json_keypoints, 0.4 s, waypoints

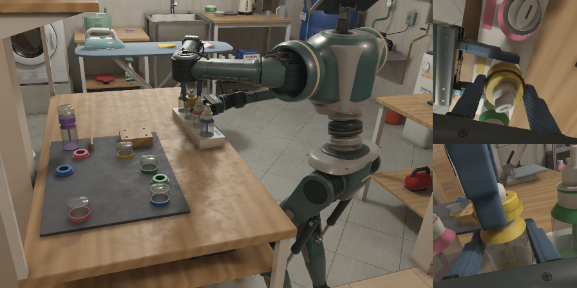R 511 213 81, 39 92 -8, 92 -39 -1, 53. L 509 212 126, 0 0 -100, 37 93 0, 51. Base. Camera -602 1170 639, 64 -63 -44, -69 -72 3
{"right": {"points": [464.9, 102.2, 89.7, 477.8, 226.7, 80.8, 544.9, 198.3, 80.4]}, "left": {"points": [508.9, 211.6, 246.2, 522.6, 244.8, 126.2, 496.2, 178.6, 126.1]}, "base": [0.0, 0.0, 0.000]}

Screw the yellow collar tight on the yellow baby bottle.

{"right": {"points": [465.0, 101.3, 90.2, 481.2, 224.2, 80.9, 540.6, 199.5, 80.4]}, "left": {"points": [508.8, 212.5, 244.4, 533.5, 248.9, 124.6, 485.7, 175.9, 124.3]}}
